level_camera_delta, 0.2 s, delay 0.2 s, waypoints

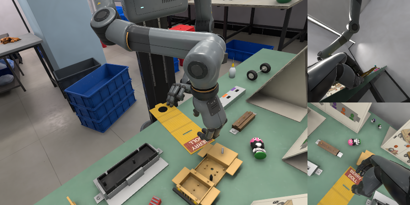R 86 409 444, -29 79 54, 47 61 -64, 36, tips 17 20 123, 26 73 125, 6 73 124, -15 73 121. L -3 503 676, -56 42 -71, 27 91 33, 0, tips 17 -37 123, 24 -53 124, 6 -53 125, -13 -40 62. Base. Camera 510, -9 58 81, 99 15 0

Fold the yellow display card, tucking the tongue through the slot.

R499500500500499500499t500499500i500499500m500499500r500500500 L499501504492501499500t502485495i499506498m500511494r500499496
